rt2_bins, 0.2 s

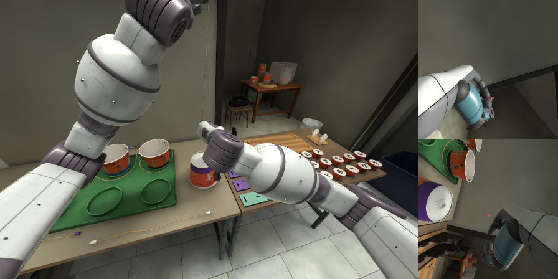R 725 -43 1109, 79 -50 -36, 57 82 12, 10, tips 24 36 133, 26 79 135, 9 54 93. L 779 0 1522, 63 -74 25, -78 -62 12, 0, tips 25 -45 133, 28 -69 135, 9 -55 79. Base. Head 0 35. Camera 221 -1 1416, 82 0 -57, 0 -100 0

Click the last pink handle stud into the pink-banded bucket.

0 130 153 128 121 116 132 233 128 128 128 128 128 128 128 128 128 127 127 129 128 128 128 255 129 128 128 128 128 128 128 127 128 128 128 128 128 128
